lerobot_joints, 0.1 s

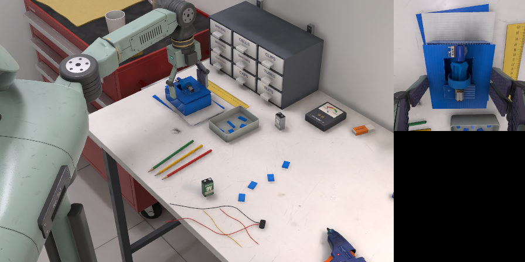R joints -1 97 93 40 79 94 -80, 872 -244 58, -5 -5 -100, 65 -76 1, 93. Torso joints 574. Camera -553 -476 1061, 77 11 -63, 12 -99 -4
{"j1.pos": -0.8, "j2.pos": 97.2, "j3.pos": 92.9, "j4.pos": 40.2, "j5.pos": 79.0, "j6.pos": 93.8, "j7.pos": -80.3, "grip.pos": 78, "t1.pos": 574.3}

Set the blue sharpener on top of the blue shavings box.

{"j1.pos": -0.9, "j2.pos": 96.7, "j3.pos": 93.1, "j4.pos": 40.4, "j5.pos": 79.1, "j6.pos": 93.2, "j7.pos": -80.4, "grip.pos": 70, "t1.pos": 574.4}
